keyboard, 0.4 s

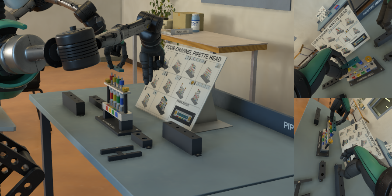R 1 329 1563, 0 100 1, 7 -1 100, 34, tips 15 22 125, 24 71 126, 6 71 125, -10 41 66, -21 39 60. L -113 319 1755, 0 100 1, -90 1 -43, 15, tips 15 -31 125, 24 -60 125, 7 -61 125, -10 -41 61, -21 -40 55. Base. Camera 548, 0 24 97, 100 0 0

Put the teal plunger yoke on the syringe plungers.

L> f9 s2 x15
